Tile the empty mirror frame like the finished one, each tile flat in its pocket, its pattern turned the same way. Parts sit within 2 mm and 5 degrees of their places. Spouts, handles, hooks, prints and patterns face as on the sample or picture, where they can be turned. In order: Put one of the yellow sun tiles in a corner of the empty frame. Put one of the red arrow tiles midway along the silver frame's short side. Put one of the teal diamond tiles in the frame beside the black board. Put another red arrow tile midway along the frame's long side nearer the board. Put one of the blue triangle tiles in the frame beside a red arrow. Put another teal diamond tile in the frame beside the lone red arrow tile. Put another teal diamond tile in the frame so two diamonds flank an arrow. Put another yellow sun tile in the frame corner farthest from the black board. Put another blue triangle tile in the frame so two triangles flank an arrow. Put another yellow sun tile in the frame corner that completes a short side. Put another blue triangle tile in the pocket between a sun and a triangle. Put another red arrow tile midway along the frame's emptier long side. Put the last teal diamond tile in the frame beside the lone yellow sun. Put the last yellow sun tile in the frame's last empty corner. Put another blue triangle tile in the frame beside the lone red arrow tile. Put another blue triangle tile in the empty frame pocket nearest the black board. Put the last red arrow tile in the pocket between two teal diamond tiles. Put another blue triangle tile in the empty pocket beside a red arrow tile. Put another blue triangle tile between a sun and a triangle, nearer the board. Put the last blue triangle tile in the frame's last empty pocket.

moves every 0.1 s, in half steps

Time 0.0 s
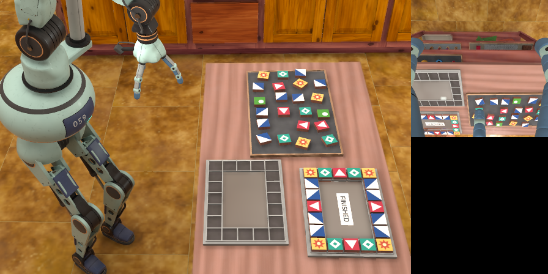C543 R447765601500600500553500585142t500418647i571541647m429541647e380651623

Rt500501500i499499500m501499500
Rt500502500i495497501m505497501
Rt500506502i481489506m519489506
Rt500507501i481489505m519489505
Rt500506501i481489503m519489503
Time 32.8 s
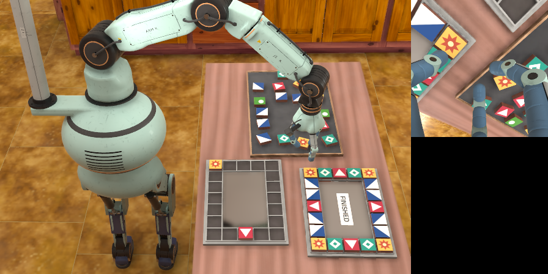C543 R564811573499600502480498598050t500447647i520512647m480511647e495702597

R568510585501492498500
R567514583499492498500
R565516583500492500500
R556518572502492499500
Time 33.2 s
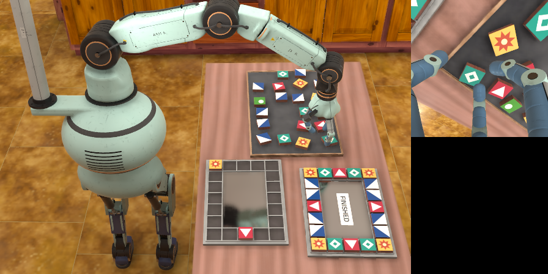C543 R579814591499600501474498597050t500447647i520512647m480511647e501715606

R545520556501492498500
R529522536501494498500
R519522522
R509512510500498500500
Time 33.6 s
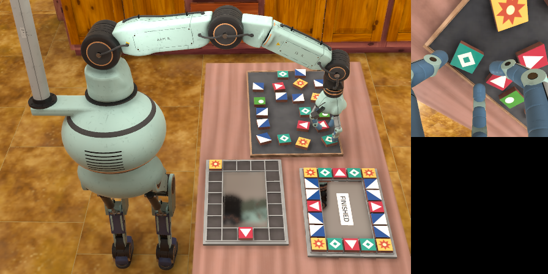C543 R585818598499600502471498596050t500447647i520512647m480511647e504726609

hold
R500500500
hold
R500502500
R501514498
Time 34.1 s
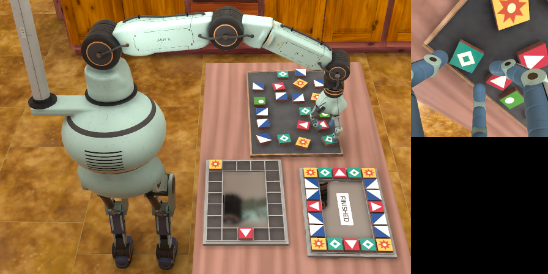C543 R585819598499600502470498596050t500447647i520512647m480511647e504727610

R501528496500498500500
R501530498
R500526500
R500518500
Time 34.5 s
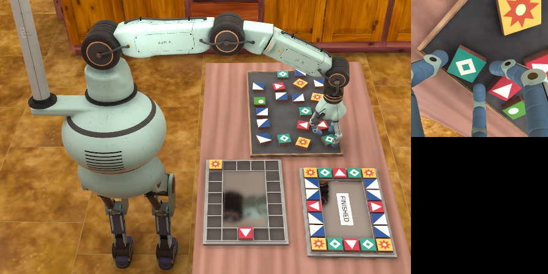C543 R585825598499600502470498595050t500447647i520512647m480511647e505731609

R500514500
hold
hold
hold
Rt500509500i493496500m507497500
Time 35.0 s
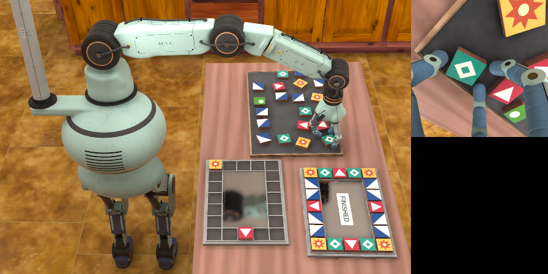C543 R585826598499600502470498595050t500447647i520512647m480511647e505733609

hold
Rt500507500
Rt500503500
Rt500504499i498498499m502498499
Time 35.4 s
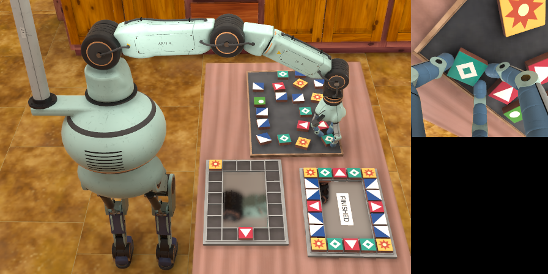C543 R585826598499600502470498595036t500455647i514509647m486509647e505733609

Rt500506499i497497499m502497499
Rt500507499i496496499m502496499
Rt500508499i496495498m502495498
Rt500508499i496494497m502495498
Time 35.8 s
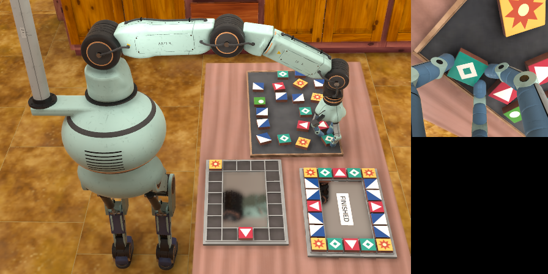C543 R585826598499600502470498595034t500456647i513508647m486508647e505733609

Rt500509499m503494498
hold
hold
R500484500
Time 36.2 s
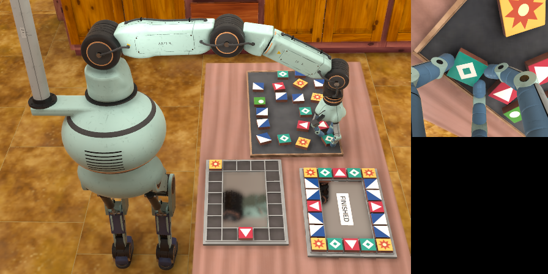C543 R585826598499600502470498595034t500456647i512508647m486508647e505733609

R499470498
R491462496500502500500
R479460491500506500500
R458464483500510500500
